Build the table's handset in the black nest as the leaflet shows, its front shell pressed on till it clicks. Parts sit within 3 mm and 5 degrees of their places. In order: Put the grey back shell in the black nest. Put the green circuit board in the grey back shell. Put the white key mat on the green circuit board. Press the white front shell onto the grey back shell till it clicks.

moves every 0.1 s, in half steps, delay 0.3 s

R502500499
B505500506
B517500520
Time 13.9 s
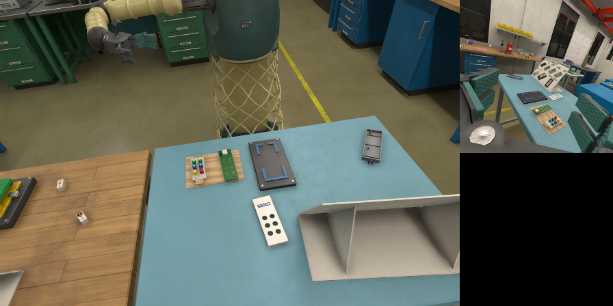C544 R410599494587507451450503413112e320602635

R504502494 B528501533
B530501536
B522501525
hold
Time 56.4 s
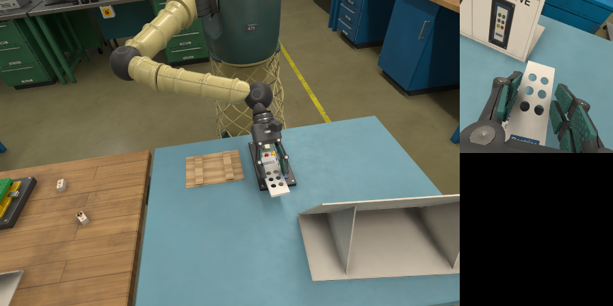C544 R516659394512571431401500483055e398603477

R518506571500504500500e505506497
R514504553501504502500e507506497
R508506532
R504502514
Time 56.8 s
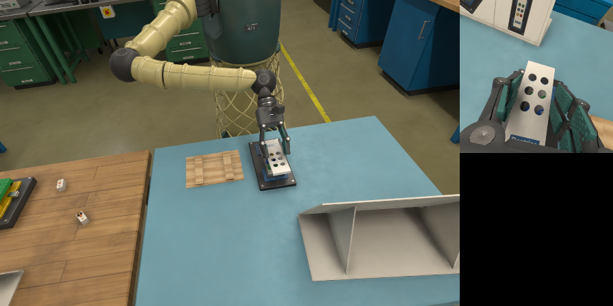C544 R520660414510571430401500486055e398605478

hold
hold
hold
R490502493
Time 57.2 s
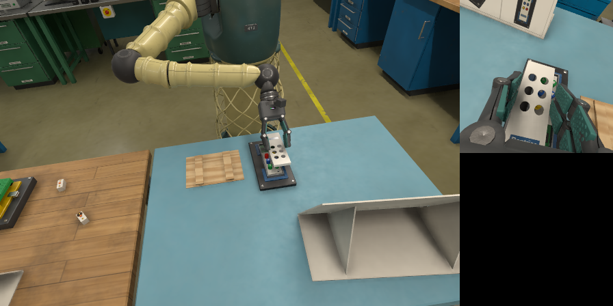C544 R522661422508571430401500488055e399605477

R478504486
R472506482502500499500e475500512
R475506483e481508511
R487508491e492508506
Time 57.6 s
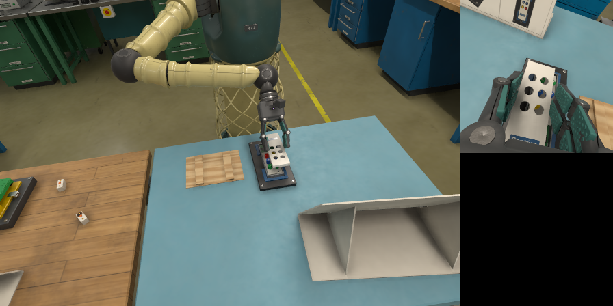C544 R521661421508571430401500488055e398605478

R497512497
R500514500
R501516502
R501516502
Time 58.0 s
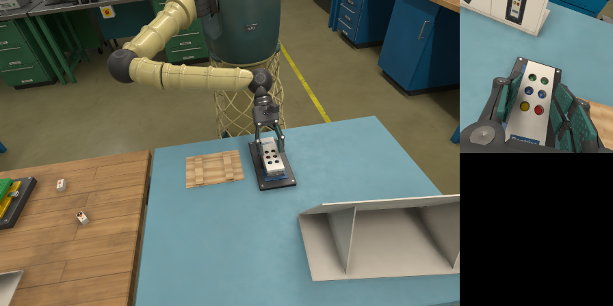C544 R516663418508572431401500488055e394606480

R502514499
hold
hold
R500502500
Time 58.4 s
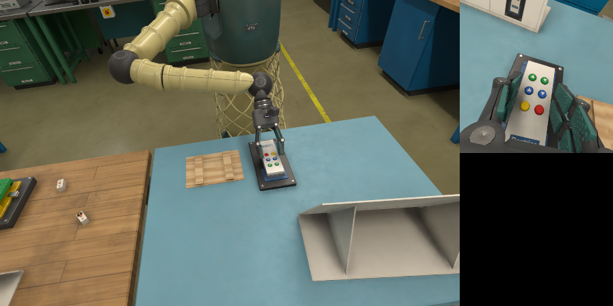C544 R516666418508571430401500488055e395607480

R500496500
R500494500
hold
R501494502
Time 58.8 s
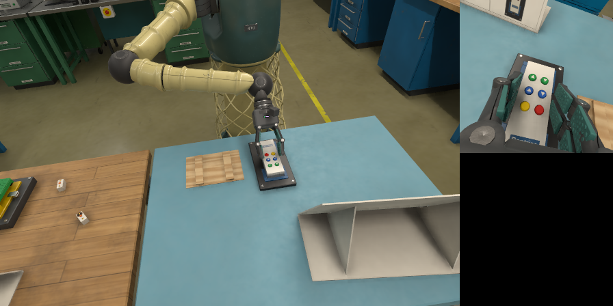C544 R516666418508571431401500488055e395607480

hold
hold
hold
R500502500
